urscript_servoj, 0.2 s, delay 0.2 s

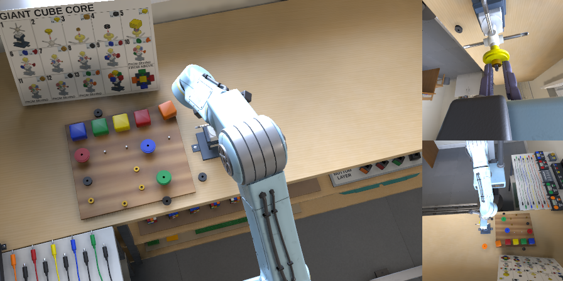R joints -8 39 -2 97 -43 59 -80, 593 -8 212, -1 -38 -92, 100 -1 0, 16. Torso joints 553. Base. Camera 82 234 1336, 36 -16 -92, -28 -96 6
servoj([-0.1454, 0.6799, -0.0356, 1.6925, -0.7564, 1.0335, -1.3896])
rq_move(198)
set_torso([0.553])
set_base([0.000, 0.000, 0.0000])

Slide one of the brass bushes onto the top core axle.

servoj([-0.1493, 0.6551, -0.0331, 1.6946, -0.7577, 1.0603, -1.4050])
rq_move(150)
set_base([0.000, 0.000, 0.0002])
